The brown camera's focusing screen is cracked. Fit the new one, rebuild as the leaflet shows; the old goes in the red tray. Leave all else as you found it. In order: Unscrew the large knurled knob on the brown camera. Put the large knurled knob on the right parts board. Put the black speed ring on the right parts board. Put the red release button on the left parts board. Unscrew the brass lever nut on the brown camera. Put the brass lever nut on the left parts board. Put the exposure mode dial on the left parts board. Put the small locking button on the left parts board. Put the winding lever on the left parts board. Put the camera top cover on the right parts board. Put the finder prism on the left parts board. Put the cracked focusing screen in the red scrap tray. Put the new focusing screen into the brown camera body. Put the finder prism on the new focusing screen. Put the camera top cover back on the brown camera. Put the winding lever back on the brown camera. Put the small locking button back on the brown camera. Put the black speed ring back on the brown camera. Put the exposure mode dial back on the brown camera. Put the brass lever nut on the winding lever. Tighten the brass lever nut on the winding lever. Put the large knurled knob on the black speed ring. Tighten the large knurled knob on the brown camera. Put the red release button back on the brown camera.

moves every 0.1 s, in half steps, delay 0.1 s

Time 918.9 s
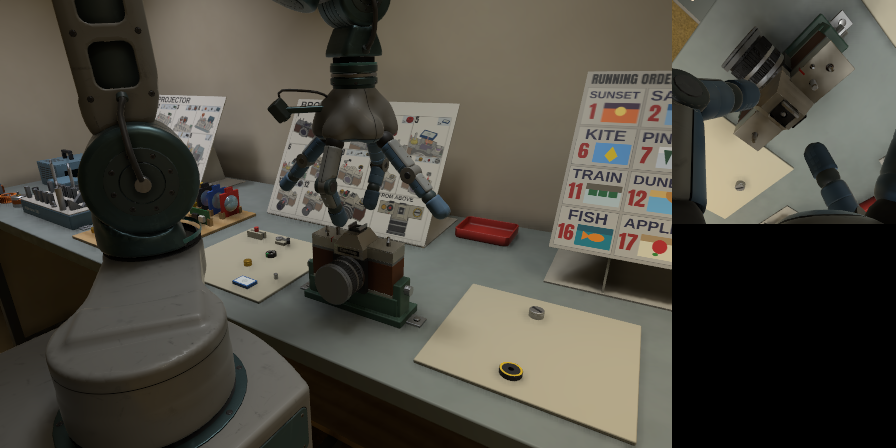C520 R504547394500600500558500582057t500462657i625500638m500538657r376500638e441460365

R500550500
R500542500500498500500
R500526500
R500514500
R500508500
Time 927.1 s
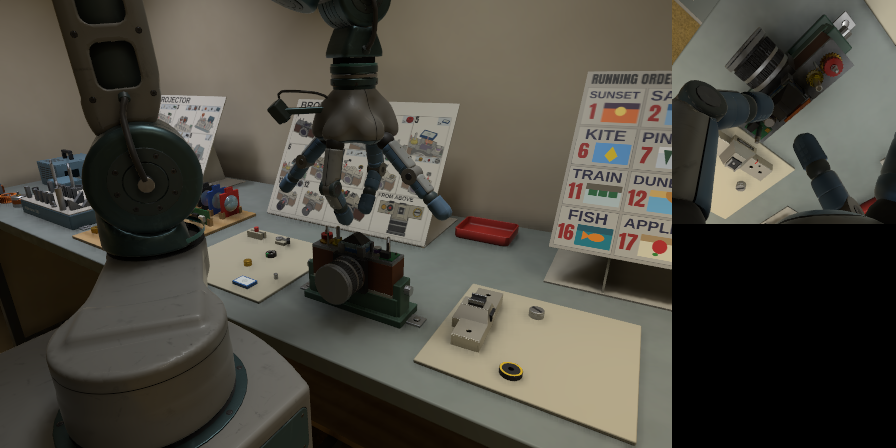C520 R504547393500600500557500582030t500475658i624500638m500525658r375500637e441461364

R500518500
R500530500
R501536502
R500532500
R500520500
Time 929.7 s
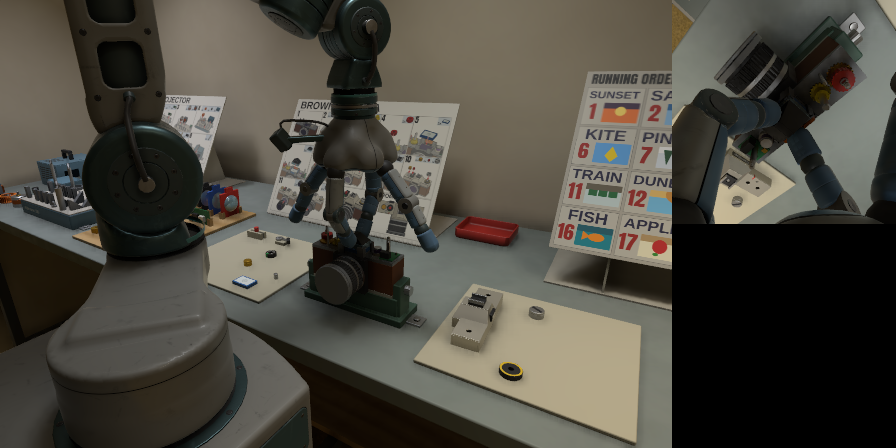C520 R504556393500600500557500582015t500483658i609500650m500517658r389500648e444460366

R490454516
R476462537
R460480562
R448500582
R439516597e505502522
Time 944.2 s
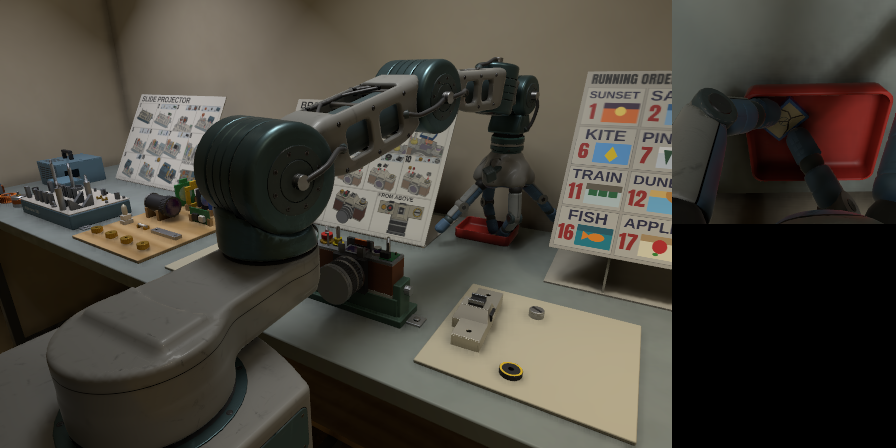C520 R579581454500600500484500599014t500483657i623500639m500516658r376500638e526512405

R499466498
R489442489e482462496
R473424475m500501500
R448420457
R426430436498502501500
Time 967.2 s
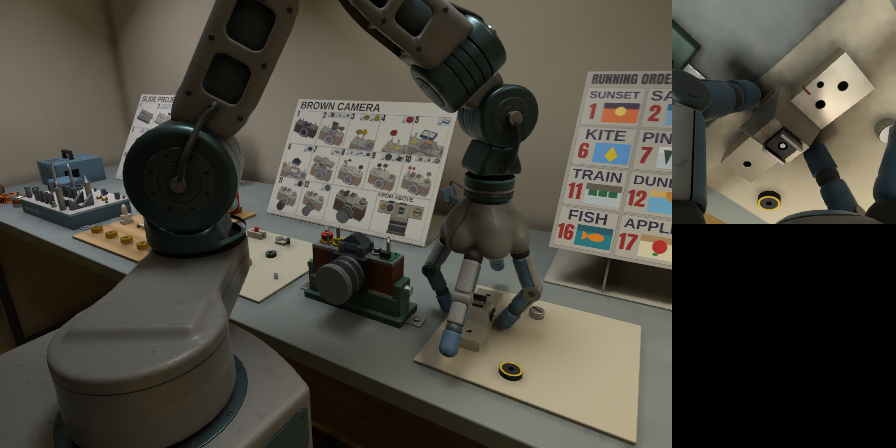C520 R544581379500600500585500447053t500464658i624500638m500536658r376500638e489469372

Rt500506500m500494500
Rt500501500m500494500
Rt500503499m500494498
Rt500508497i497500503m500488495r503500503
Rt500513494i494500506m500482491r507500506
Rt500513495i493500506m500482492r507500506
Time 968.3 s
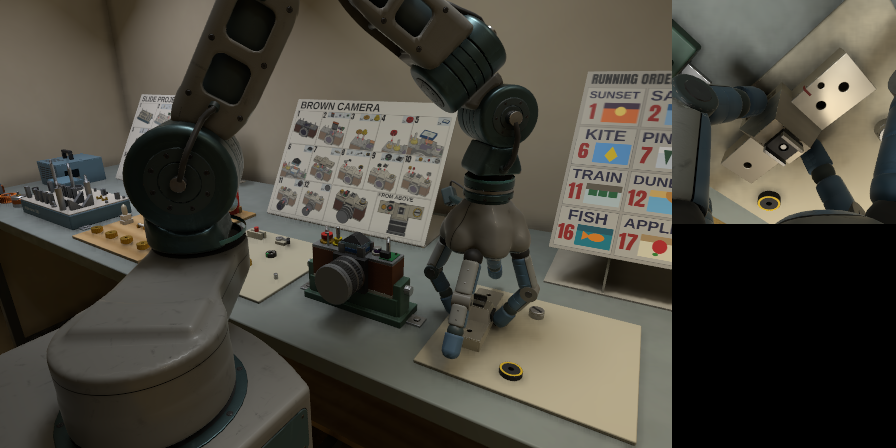C520 R544581379500600500585500447043t500469657i613500648m500531657r387500647e489469372

R500492500i495500503r507500505
R500478500i496500502r504500503
R500456500i497500502r501500500
R496434501i496500502r497500498
R488422504500496500500
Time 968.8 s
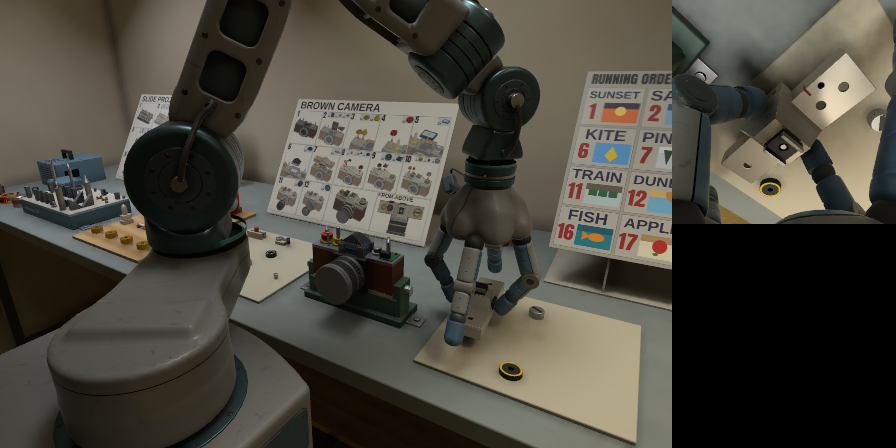C520 R544574379500600500585500447043t500469657i605500652m500531657r394500652e487468372

R478420507500490500500
R466426512500474500500i497500501r498500499
R454434516501448502500i497500502
R444444519500428503500i496500502
R435454524498418501500
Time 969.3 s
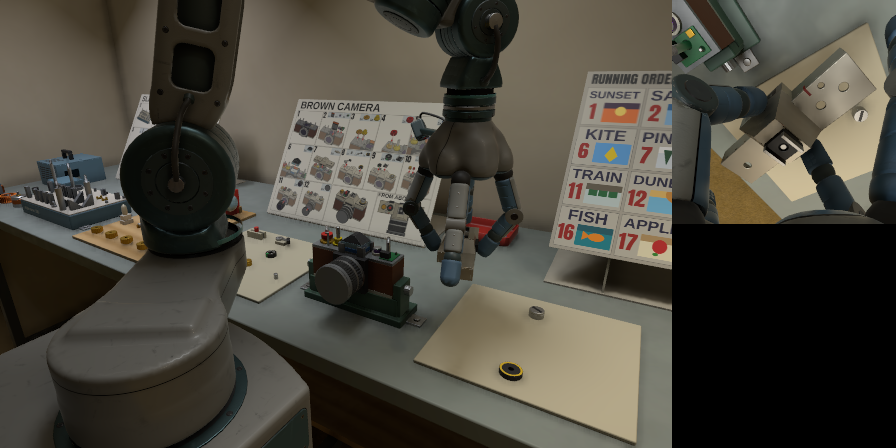C520 R536555382501600501596500472043t500469657i600500655m500531657r391500650e472463370

R423462528498408501500i499500500
R412466531498400501500
R408472532498400501500i499500500
R408480532498402501500
R423494528500418503500
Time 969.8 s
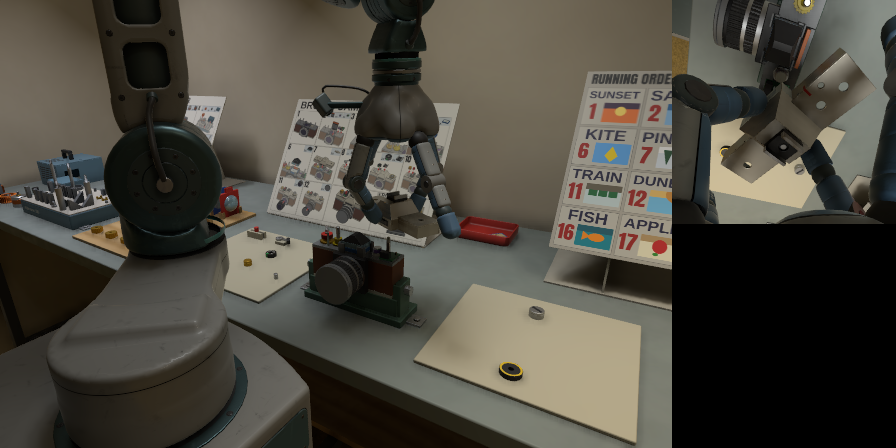C520 R514546390501600500584499554043t500469657i598500656m500531657r391500650e451461368

R446510519500442503500
R470522511501468502500
R487524506500486500500
R496518501500496500500
hold
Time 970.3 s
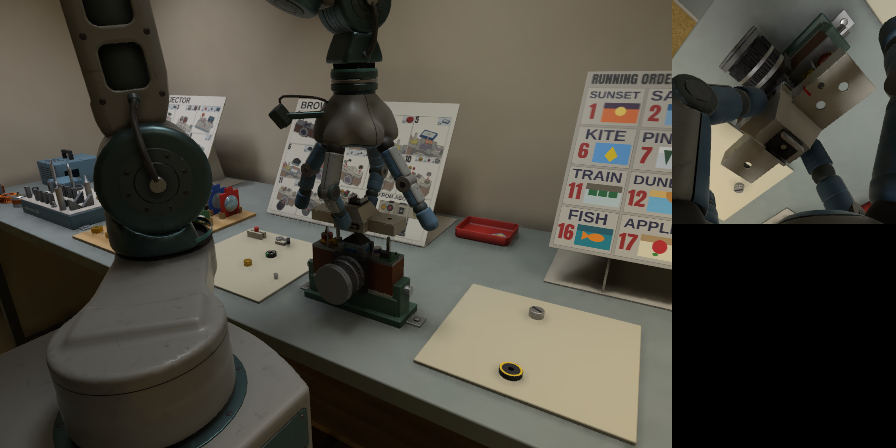C520 R504549394500600500557500582043t500469657i597500656m500531657r391500650e442461364

R502502499
hold
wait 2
R500502500
R500504500
R500506500
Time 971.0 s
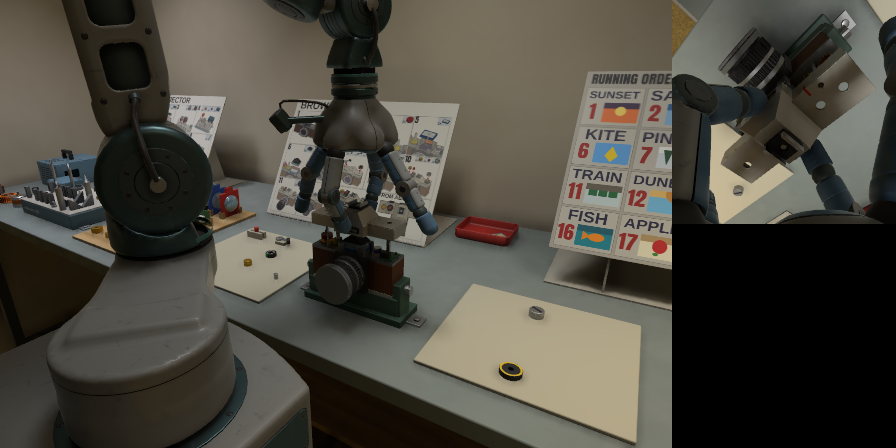C520 R504551394500600500557500582043t500469657i597500656m500531657r391500650e442461365

R500506500
R500506500
R500508500
R499510498
R499510498
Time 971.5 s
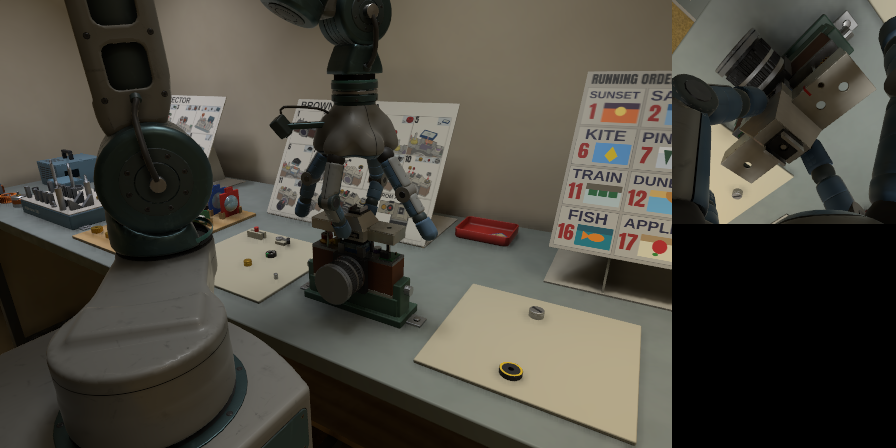C520 R504552394500600500557500582043t500469657i597500656m500531657r391500650e443461365

R500508500
R500508500
R500510500
R500510500
R500508500
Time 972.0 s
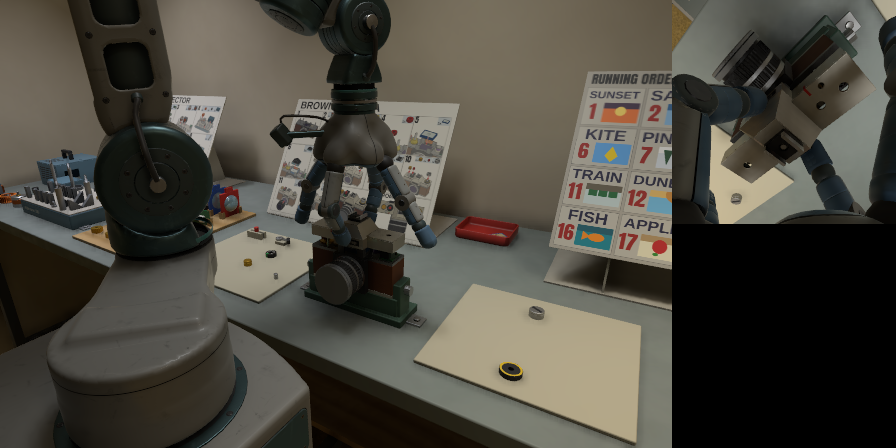C520 R504555394500600500557500582043t500469657i597500656m500531657r391500650e444461365

R500508500
R500510500
R500510500
R500508500
R500506500
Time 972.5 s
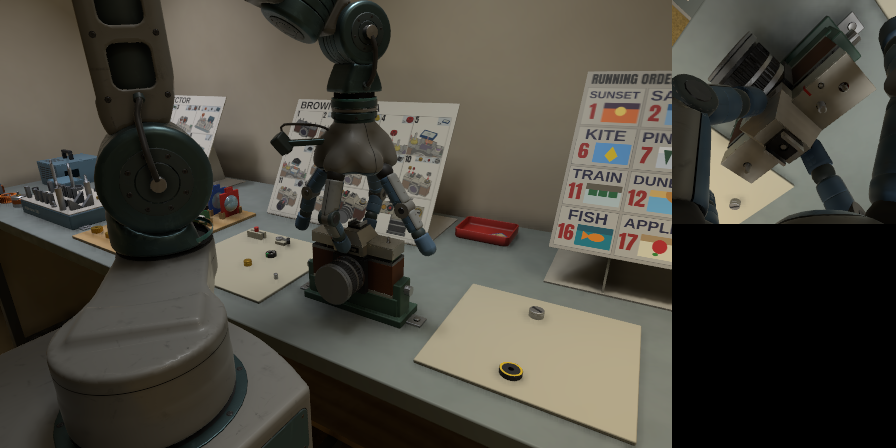C520 R504558394500600500557500582043t500469657i597500656m500531657r391500650e445461366

R502504499
R502504499
R500502500
hold
R500500500
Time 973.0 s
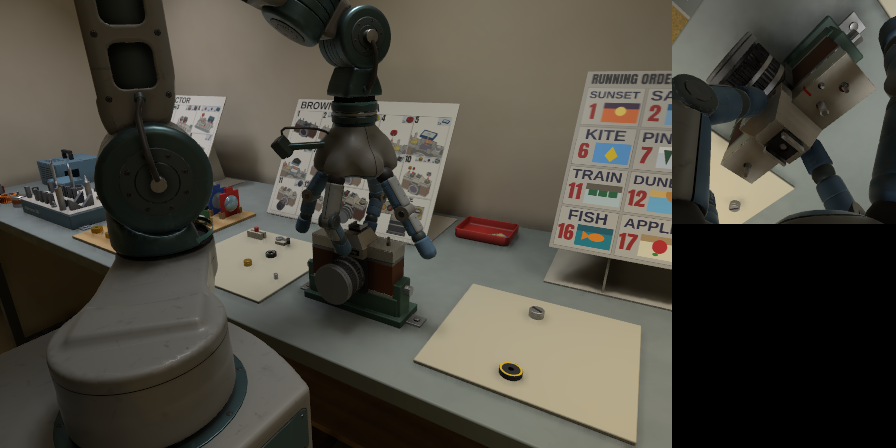C520 R504559394500600500557500582043t500469657i597500656m500531657r391500650e446461366

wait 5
Rt500507498m500488496
Rt500501500m500498500
Rt500498500m500502500
Rt500496500m500504500
Rt500494500i505500498m500505499r497500498
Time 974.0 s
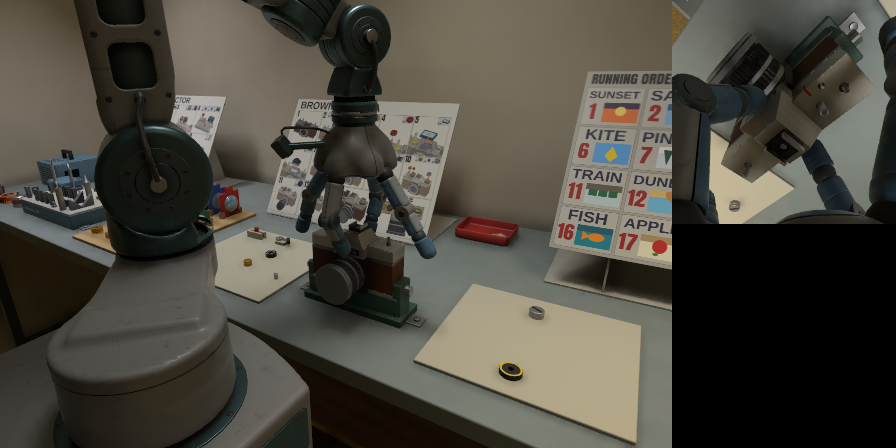C520 R504559394500600500557500582047t500467657i597500656m500534658r391500650e446461366

Rt500494500i516500491m500505499r493500495
Rt500497500i518500489m500503500
Rt500499500i519500487r494500495
R500494500r494500495
R500482500i509500493r494500495
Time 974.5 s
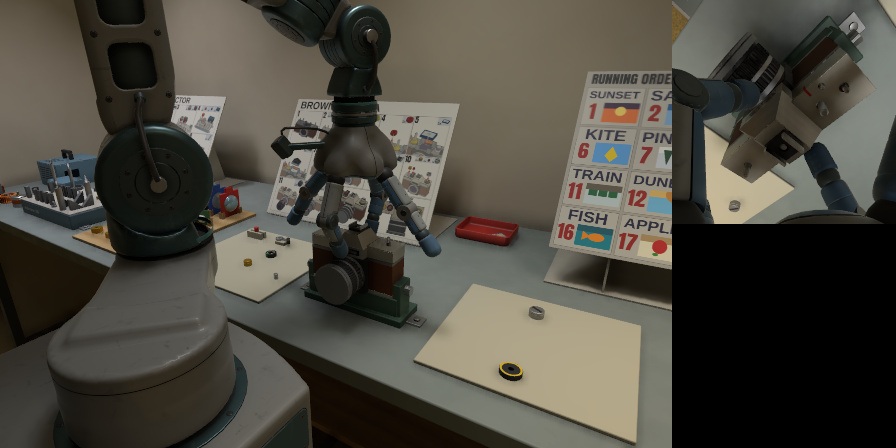C520 R504559394500600500557500582058t500462657i616500644m500538658r384500645e446461366

R500466500r494500495
R500448500i503500497r495500495
R500442500i502500498
R500454500
R500474500
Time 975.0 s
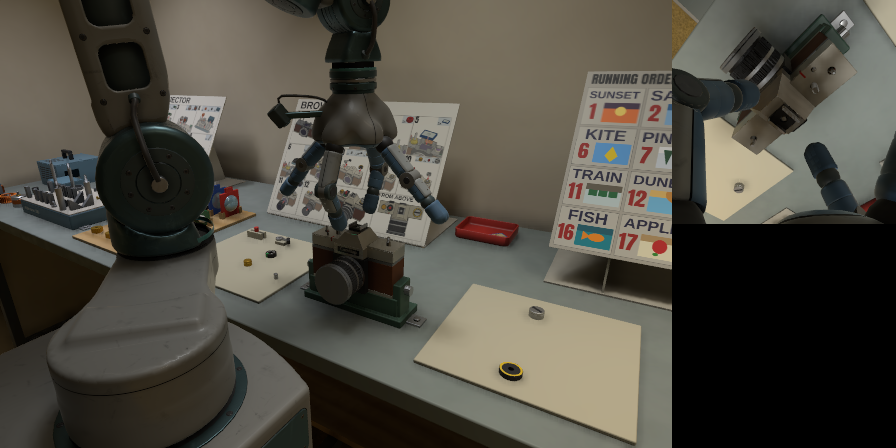C520 R504547394501600500557499582058t500462657i623500638m500539658r377500639e442461364

R500490500
hold
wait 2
Rt500494502m500506502
Rt500478505m500522505
Rt500460503m500541503
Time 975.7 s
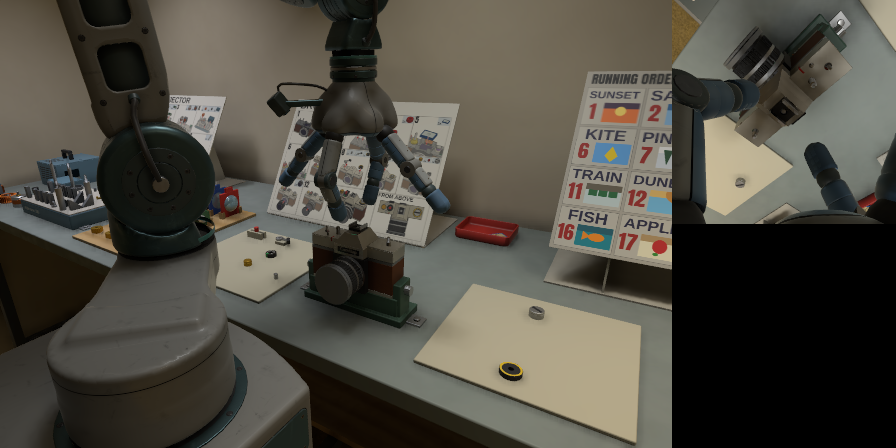C520 R504545394500600500557500582059t500461658i624500638m500539658r376500639e441461364

Rt500457499m500547498
Rt500466495m500536495
hold
hold
hold
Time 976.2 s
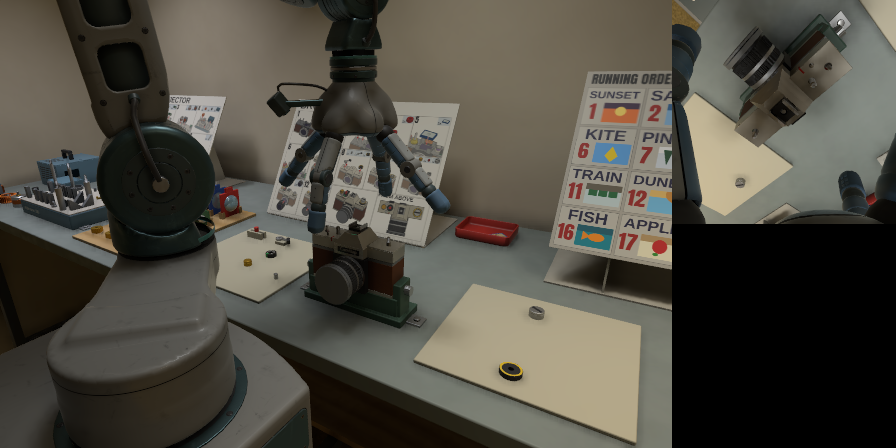C520 R504545394500600500557500582160t500409658i624500638m500590658r376500639e441461364

R498498507t500503500m500497500
R493496513t500512500m500488500
R482496529500502500500t500512500
R471500544500506500500t500511500m500489500
R462506558500510500500t500511500m500490500
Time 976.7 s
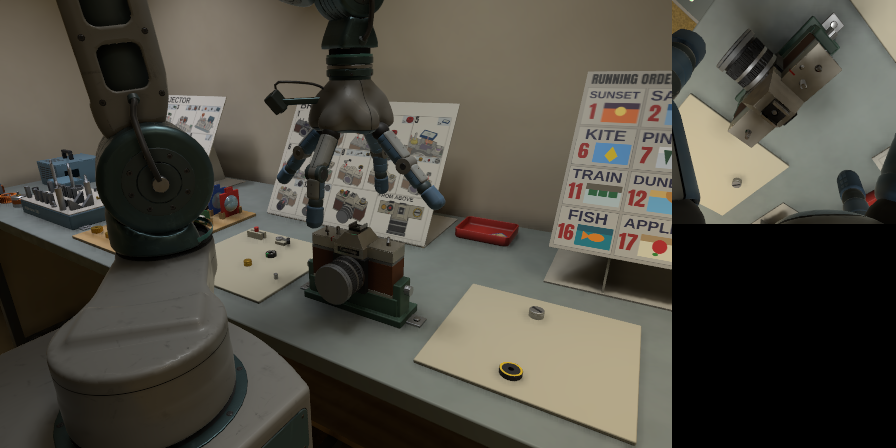C520 R502545397500600500558500582147t500417658i624500638m500583658r376500639e441461363

R456510570500514500500t500511500m500489500
R451512577501518502500t500511500m500489500
R451514580503520500500t500511500m500490500
R449516578503520500500t500511500m500489500
R449516578501520502500t500511500m500489500
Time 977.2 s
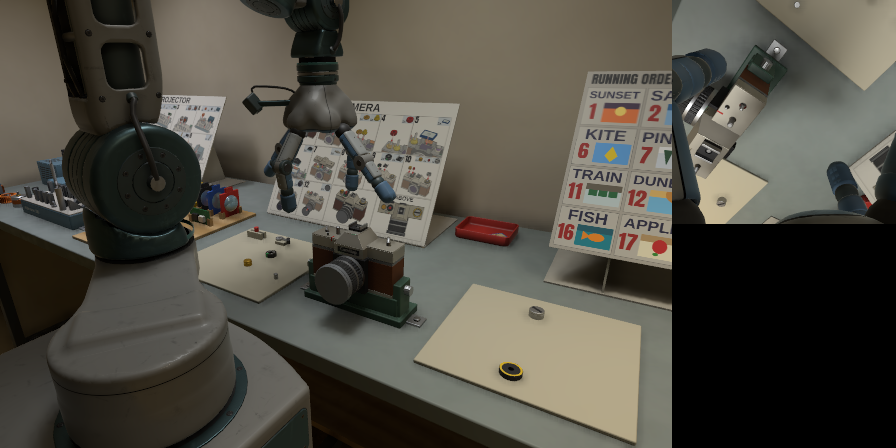C520 R491547415500600499569500573116t500433658i624500638m500569658r376500639e442461366

R451514577501520502500t500511500m500489500
R453516576503518500500t500512500m500489500
R456518570503516500500t500512497m500489499
R461522564503516500500t500512487m500488496
R465528558503516500500t500512479m500488487
